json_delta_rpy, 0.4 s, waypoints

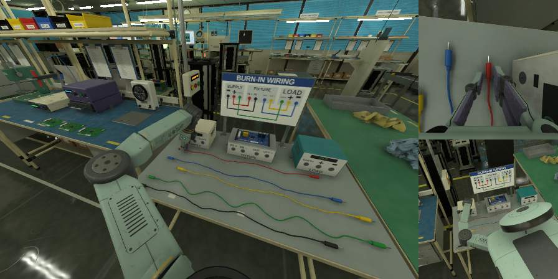R 821 244 28, 16 30 -94, 98 -14 12, 22. Base. Camera 243 13 519, 80 12 -58, 15 -99 0

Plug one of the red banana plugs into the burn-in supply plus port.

{"arm": {"position": {"x": 2.4, "y": 4.7, "z": -9.7}, "rotation": {"roll": 0.1, "pitch": -0.1, "yaw": 0.0}}, "base": {"forward": 0.0, "left": 0.2, "turn_left": 0.0}}
